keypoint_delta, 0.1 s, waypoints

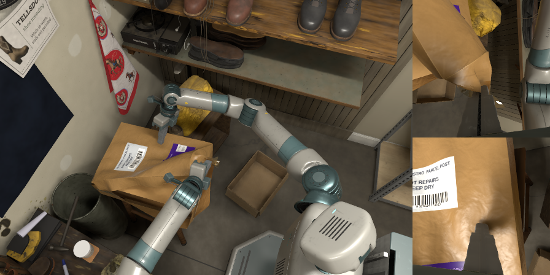R -229 1178 648, -28 91 -30, 48 41 78, 0. L -15 1044 470, 26 64 72, 18 -77 62, 2. Camera 2000, -2 87 49, 100 2 0

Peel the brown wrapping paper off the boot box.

R500509498498500499503503507 L530470532484524484485515486
